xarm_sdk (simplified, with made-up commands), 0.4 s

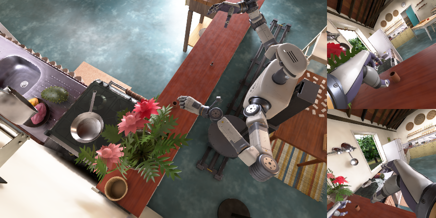R 503 -74 346, 13 94 -33, 92 1 39, 96, tips 15 -12 123, 21 106 124, 4 106 125, -13 107 122, -28 104 102. L 458 373 101, 61 -2 -79, -79 -3 -61, 37, tips 15 -10 125, 16 -80 125, 6 -44 74, -10 -40 67, -21 -39 59. Base. Camera 293 857 1133, 21 -35 -91, -85 -52 0
right.set_servo_cartesian([502.9, -74.4, 346.3, 129.8, -59.3, 136.6])
right.set_gripper_position(850)
right.move_thumb(14.9, -12.0, 123.1)
right.move_index(21.1, 105.6, 124.2)
right.move_middle(3.9, 106.3, 125.3)
right.move_ring(-12.6, 106.7, 121.6)
right.move_little(-28.1, 104.3, 102.2)
left.set_servo_cartesian([458.4, 372.7, 101.0, -142.3, -1.6, -89.3])
left.set_gripper_position(324)
left.move_thumb(15.3, -10.4, 124.6)
left.move_index(15.5, -80.1, 125.5)
left.move_middle(5.9, -43.7, 74.2)
left.move_ring(-9.7, -40.4, 66.6)
left.move_little(-20.9, -38.6, 59.3)
base.move(0.0, 0.0, 0.0)

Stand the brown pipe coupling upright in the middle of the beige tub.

right.set_servo_cartesian([503.2, -74.5, 346.2, 129.9, -59.3, 136.6])
left.set_servo_cartesian([477.8, 376.7, 91.8, -153.3, 2.2, -79.2])
left.set_gripper_position(121)
left.move_thumb(15.2, -26.0, 124.7)
left.move_index(15.6, -61.7, 125.6)
left.move_middle(5.9, -43.7, 74.1)
left.move_ring(-9.7, -40.6, 66.6)
left.move_little(-20.7, -38.6, 59.2)
